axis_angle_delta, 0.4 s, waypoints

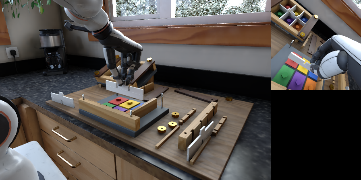R 487 107 151, 7 0 -100, 99 11 7, 0, tips 22 56 176, 33 77 177, 9 77 177, -14 61 80, -31 59 72. Base. Camera 76 -392 334, 65 68 -33, 72 -70 -3

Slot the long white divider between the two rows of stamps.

position: -0.6 0.2 -1.0; rotation: 0.09 0.98 0.18 0.8; thumb: 0.2 1.7 -0.6; index: -0.2 -0.8 -0.3; middle: 0.0 -0.8 -0.3; ring: 0.0 0.0 0.0; little: 0.1 0.0 0.0
base: 0.0 0.0 0.0
